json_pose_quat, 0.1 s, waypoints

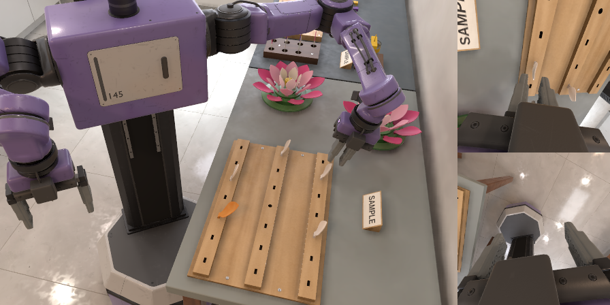R 421 -212 234, 0 0 -100, 0 -100 0, 94. L 364 423 98, -15 -22 -96, -54 -80 27, 20. Base. Camera 958 -93 840, -66 25 -70, 35 94 1
{"right": {"position": [0.421, -0.212, 0.234], "rotation": [0.000, 1.000, 0.000, 0.000], "gripper": 0.094}, "left": {"position": [0.364, 0.423, 0.098], "rotation": [0.130, 0.947, -0.292, -0.040], "gripper": 0.020}, "base": [0.000, 0.000, 0.000]}

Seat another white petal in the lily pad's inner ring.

{"left": {"position": [0.364, 0.424, 0.097], "rotation": [0.131, 0.946, -0.295, -0.040]}}
